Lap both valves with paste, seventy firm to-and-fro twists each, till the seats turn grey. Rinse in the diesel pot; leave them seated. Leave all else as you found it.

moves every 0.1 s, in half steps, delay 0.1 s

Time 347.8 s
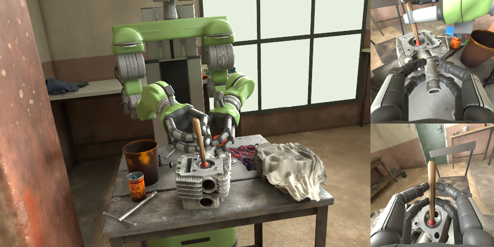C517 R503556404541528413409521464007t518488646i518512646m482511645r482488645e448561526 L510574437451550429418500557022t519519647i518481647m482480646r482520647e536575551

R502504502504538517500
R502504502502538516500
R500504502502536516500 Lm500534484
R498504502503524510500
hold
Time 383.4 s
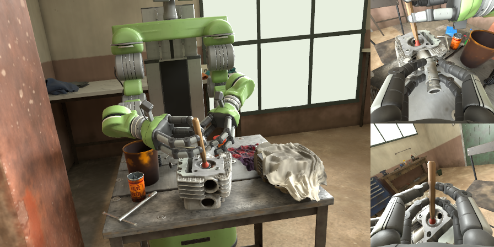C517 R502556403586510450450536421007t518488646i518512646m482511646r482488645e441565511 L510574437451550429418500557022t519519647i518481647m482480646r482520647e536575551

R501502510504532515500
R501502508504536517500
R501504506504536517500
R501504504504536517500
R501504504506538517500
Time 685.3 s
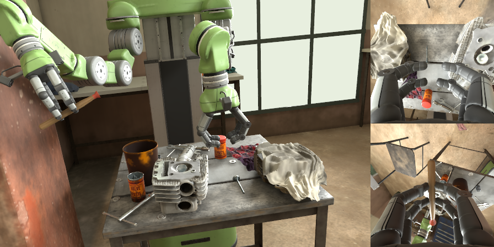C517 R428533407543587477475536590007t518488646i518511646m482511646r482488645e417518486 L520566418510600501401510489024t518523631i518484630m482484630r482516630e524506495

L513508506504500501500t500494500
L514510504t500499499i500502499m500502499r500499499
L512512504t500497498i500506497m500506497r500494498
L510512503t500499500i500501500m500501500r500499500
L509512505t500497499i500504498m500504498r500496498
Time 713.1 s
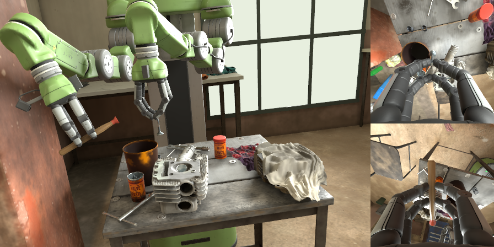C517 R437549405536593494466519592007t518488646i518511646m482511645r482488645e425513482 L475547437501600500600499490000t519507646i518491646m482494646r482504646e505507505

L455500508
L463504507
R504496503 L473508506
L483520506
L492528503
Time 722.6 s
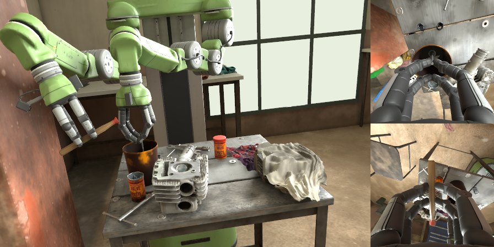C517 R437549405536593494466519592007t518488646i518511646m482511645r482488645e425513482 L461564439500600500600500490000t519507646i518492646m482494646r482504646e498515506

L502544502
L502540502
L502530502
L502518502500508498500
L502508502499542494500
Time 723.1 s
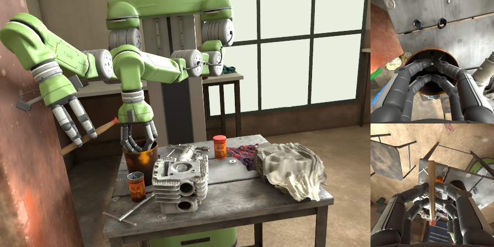C517 R437549405536593494466519592007t518488646i518511646m482511645r482488645e425513482 L461575438500600500599500490000t519507646i518492646m482494646r482504646e498521506

L501502504499572490500
L503498505501554492500
L502496502500514498500
L502498502499462506500
L502498502498420512500
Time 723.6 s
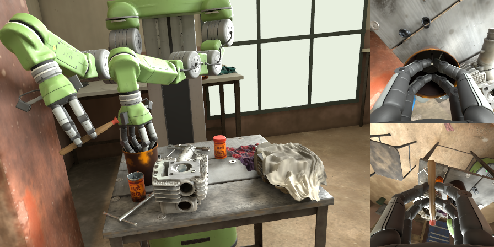C517 R437549405536593494466519592007t518488646i518511646m482511645r482488645e425513482 L461576438505600499591495459000t519507646i518492646m482494646r482504646e497522506

L501498504500402514500
L501498504502406512500
L504498503503442508500
L502498502502486502500
L501498504499540496500
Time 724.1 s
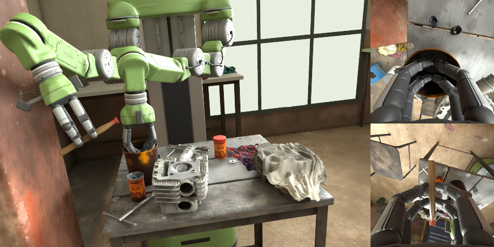C517 R437549405536593494466519592007t518488646i518511646m482511645r482488645e425513482 L461576438495600500596505527000t519507646i518492646m482494646r482504646e500520507

Rt501525486i499464476m499466479r499535479 L501498504497580490500
L502498502498598488500
L504498503500594488500
L504496503499558492500
L501498504500514498500
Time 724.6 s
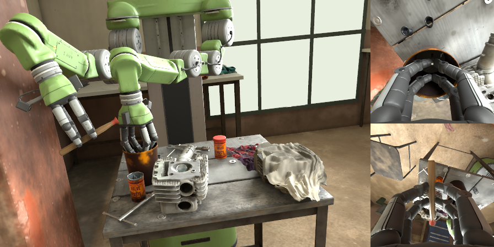C517 R437549405536593494466519592007t519488646i518511646m482511645r482488645e425513482 L461576438504600500592496462000t519507646i518492646m482494646r482504646e497521506

L501498504499460506500
L502498502499420510500e512498502
L502498502500404512500
L502498502502406512500
L502498502503442508500
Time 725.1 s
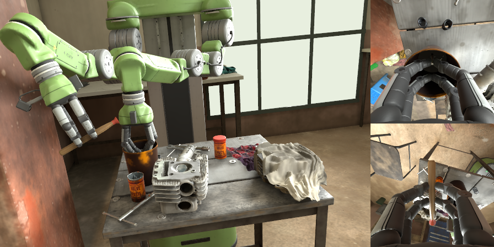C517 R437549405536593494466519592007t519488646i518511646m482511645r482488645e425513482 L461576438499600500600501502000t519507646i518492646m482494646r482504646e499521506

L501498504500486502500
L501498504499538496500
L502498502497580490500
L504498503498598488500
L504498503500594488500
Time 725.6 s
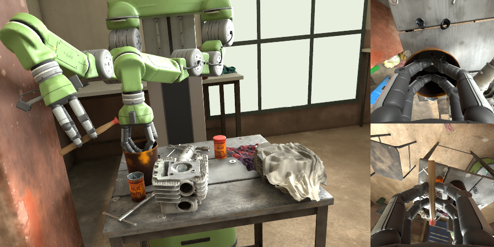C517 R437549405536593494466519592007t519488646i518511646m482511645r482488645e425513482 L461576438500600500599500488000t519507646i518492646m482494646r482504646e499521506

L502498502501558492500
L501498504500514498500
L501498504499462506500
L502498502498420512500e512498502
L502498502500402512500
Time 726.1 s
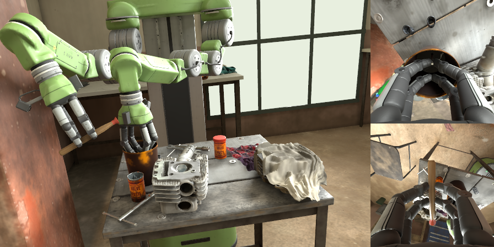C517 R437549405536593494466519592007t519488646i518511646m482511645r482488645e425513482 L461576438503600500594497466000t519507646i518492646m482494646r482504646e497521506

R501498504 L502498502502406512500
L502498502503442508500
L502498502500488502500
L501498504499540496500
L503496505497572490500
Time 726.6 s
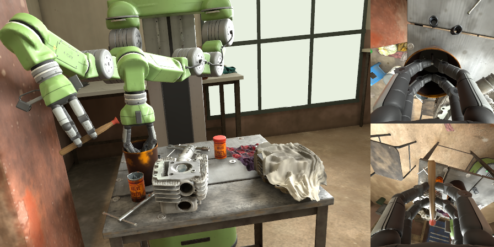C517 R437549405536593494466519592007t519488646i518511646m482511645r482488645e425513482 L461576438495600500597504526000t519507646i518492646m482494646r482504646e500520507

L502486502497556492500
L502474502
L503464505500504500500
L503456505
L502452502
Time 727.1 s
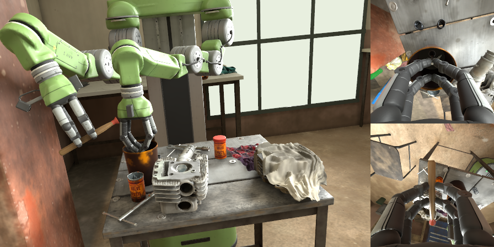C517 R437549405536593494466519592007t519488646i518511646m482511645r482488645e425513482 L461570439500600499599500490000t519507646i518492646m482494646r482504646e498518506

L502454502
L501462504
L501472504
L502484502
hold
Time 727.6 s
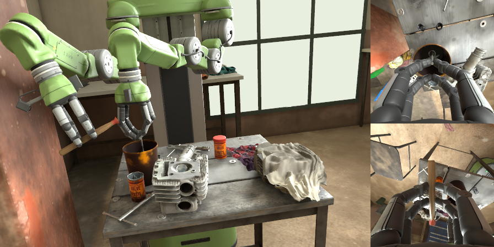C517 R437549405536593494466519592007t519488646i518511646m482511645r482488645e425513482 L461560438500600499599500490000t519507646i518492646m482494646r482504646e498511506

hold
hold
L501512504
L501526504
L504538503
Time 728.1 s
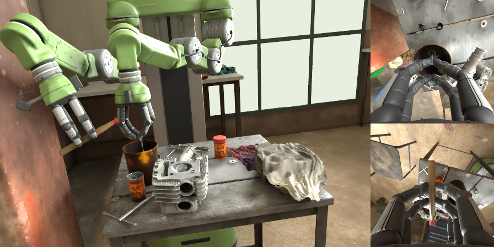C517 R437549405536593494466519592007t519488646i518511646m482511645r482488645e425513482 L461563439500600500599500490000t519507646i518492646m482494646r482504646e498511506

L504542501
L502546502
L502540502
L501530504
L501518504500506500500
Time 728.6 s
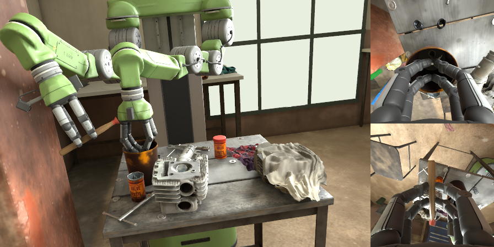C517 R437549405536593494466519592007t519488646i518511646m482511645r482488645e425513482 L461573438500600500599500490000t519507646i518492646m482494646r482504646e498518506

L502506502499542494500
L504502503499572490500
L501498504501556494500
L501498504500514498500
L502498502499460504500
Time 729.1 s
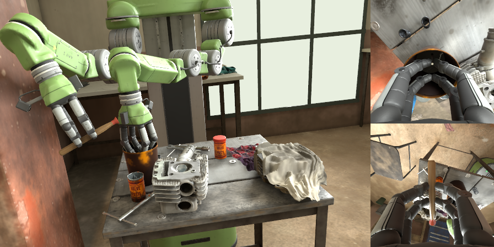C517 R437549405536593494466519592007t519488646i518511646m482511645r482488645e425513482 L461576438505600499589495455000t519507646i518492646m482494646r482504646e497521506

L502498502498420512500
L502498502500402514500
L501498504502406512500
L502498502503442508500
L502498502502486502500
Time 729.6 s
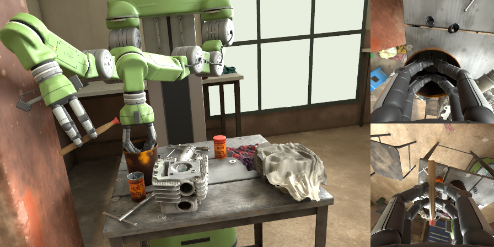C517 R437549405536593494466519592007t519488646i518511646m482511645r482488645e425513482 L461576438496600500597504524000t519507646i518492646m482494646r482504646e500518507

L502496502499540496500
L501498504495582489500
L503500505498598488500
L504498503500594488500
L504496503501558492500
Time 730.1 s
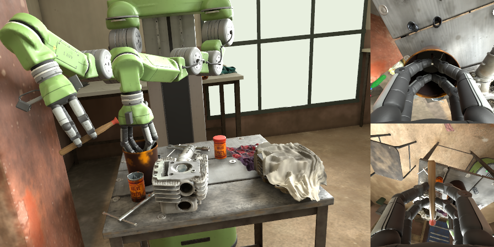C517 R437549405536593494466519592007t519488646i518511646m482511645r482488645e425513482 L461576438503600500595497470000t519507646i518492646m482494646r482504646e498519506

L501498504500514498500
Rt499525486m501466479r501536478 L501498504499462504500
L502498502499420510500
L502498502500402514500
L501498504502406512500
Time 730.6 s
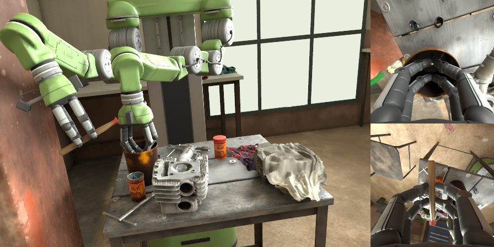C517 R437549405536593494466519592007t518488646i518511646m482511645r482488645e425513482 L461576438502600500599498483000t519507646i518492646m482494646r482504646e498518506

L502498502501442508500
L502498502500486502500
L502498502499538496500
L502498502497580490500
L504498503498598488500
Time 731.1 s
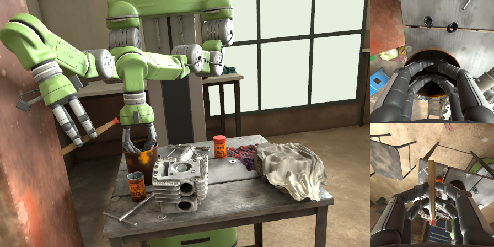C517 R437549405536593494466519592007t518488646i518511646m482511645r482488645e425513482 L461576438498600500600502507000t519507646i518492646m482494646r482504646e500517507

L504498503500594488500
L501498504501560492500
L501498504500514498500
L502498502499460504500
L502498502499420510500
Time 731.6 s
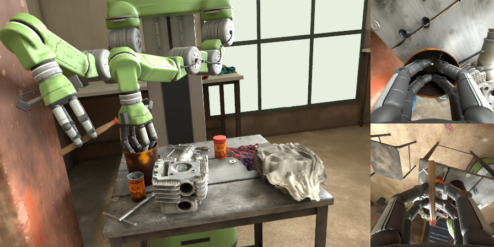C517 R437549405536593494466519592007t518488646i518511646m482511645r482488645e425513482 L461576438504600499591496459000t519507646i518492646m482494646r482504646e497519506

L501496504500402514500
L501498504502406514500
L502498502503442508500
L502498502502486502500
L502498502499540496500
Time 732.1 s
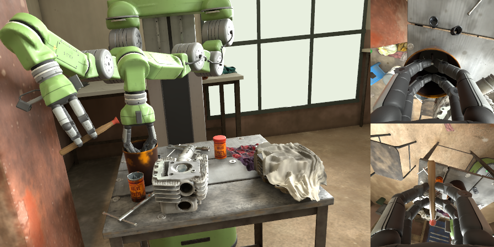C517 R437549405536593494466519592007t518488646i518511646m482511645r482488645e425513482 L461576438495600500596504527000t519507646i518492646m482494646r482504646e500516507

L503498505495574489500
L503486505497556492500
L502474502
L502462502
L503456505500500500500
